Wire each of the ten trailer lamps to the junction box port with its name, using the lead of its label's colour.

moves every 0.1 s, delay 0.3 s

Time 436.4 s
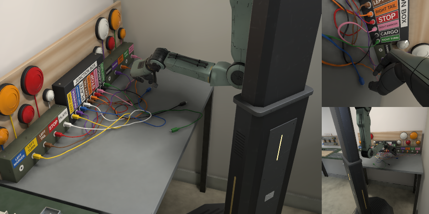C531 R480698631523577560407499536010t520535649i521577650m508552589r487549579e572645547

hold
hold
R499504499500501500500
R498510499
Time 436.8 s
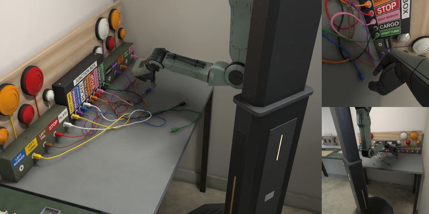C531 R482698633527577558409500542010t520535649i521577650m508552589r487549579e571645548

R498516499501502500500
R498519499501503500500
R498517499
R499513499
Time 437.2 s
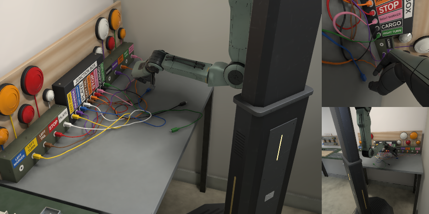C531 R482701633528577558410500543010t520535649i521577650m508552589r487549579e570645548

R500509499
R501505500
hold
hold
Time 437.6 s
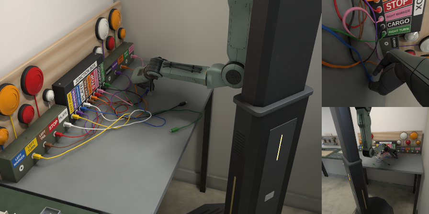C531 R481708632529576558411500545010t520535649i521577650m508552589r487549579e568646549

Rt500503500i500499500
R500501500t500506500i500496500
hold
Rt499505500i500496500
Rt499505500i500496500
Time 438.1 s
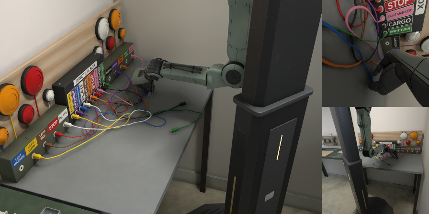C531 R482709632529576558411500545008t520537649i521576650m508552589r487549579e568646549

Rt500505500i501495500
Rt501504499i501496499
Rt502510496i502490496m500500497r500500497
Rt502516494i502484494m500500496r500500496
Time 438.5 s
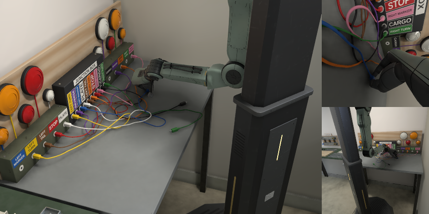C531 R482709632529576558411500545001t519542649i521572651m508552589r487549579e568646549

Rt502517494i502484494
Rt502517494i503484494m500500496r500500497
Rm500500496r500500497
Rm500500496r500500497
